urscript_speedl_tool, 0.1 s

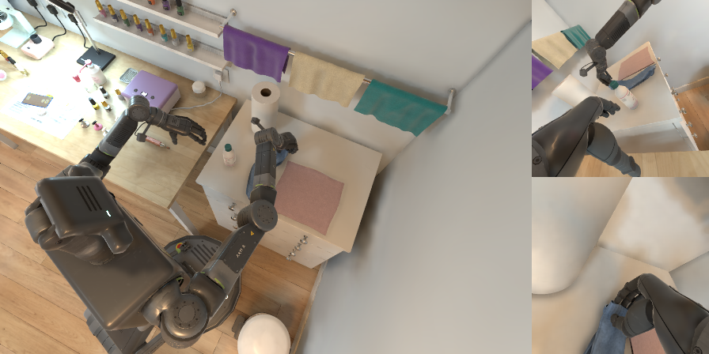R 123 1043 602, 1 100 0, 82 0 58, 18, tips 15 30 124, 21 63 125, 4 63 125, -12 64 121, -28 66 109. L -255 966 577, 18 98 -1, -98 18 6, 96, tips 15 12 123, 21 -106 124, 4 -106 125, -13 -107 122, -28 -104 102. Base. Camera 1397, 4 91 41, 100 -5 0

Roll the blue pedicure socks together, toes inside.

speedl(in_tool([-0.001, -0.005, -0.083, -0.11, 0.01, -0.12]), a=5) # right
rq_move(142) # right
set_thumb([0.000, -0.049, 0.000]) # right
set_index([0.000, 0.050, 0.000]) # right
set_middle([0.000, 0.030, 0.001]) # right
set_ring([0.000, 0.016, 0.000]) # right
set_little([-0.009, 0.034, 0.000]) # right
speedl(in_tool([0.000, 0.000, 0.000, 0.00, 0.00, 0.00]), a=5) # left
rq_move(0) # left
set_thumb([0.000, 0.000, 0.000]) # left
set_index([0.000, 0.000, 0.000]) # left
set_middle([0.000, 0.000, 0.000]) # left
set_ring([0.000, 0.000, 0.000]) # left
set_little([0.000, 0.000, 0.000]) # left
set_base([0.000, 0.000, 0.00])
